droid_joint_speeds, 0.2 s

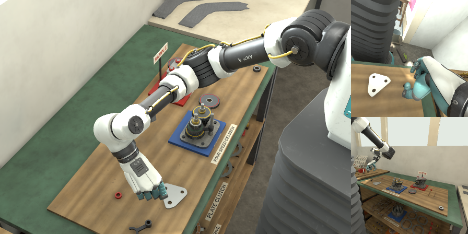R joints -1 53 99 89 -92 -68, 316 -377 145, -18 -1 -98, 16 99 -4, 19, tips 17 23 107, 17 71 108, 6 43 74, -10 40 66, -21 39 59. Torso joints 440. Camera 765 103 1074, -53 -47 -70, -67 74 1

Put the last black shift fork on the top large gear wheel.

[0.11, -0.19, -0.11, -0.18, -0.18, -0.27, 0.80, 0.000, 0.000, 0.000, 0.000, 0.000, 0.000, 0.000, 0.000, 0.000, 0.000, 0.000, 0.000, 0.000, 0.000, 0.000, 0.000]
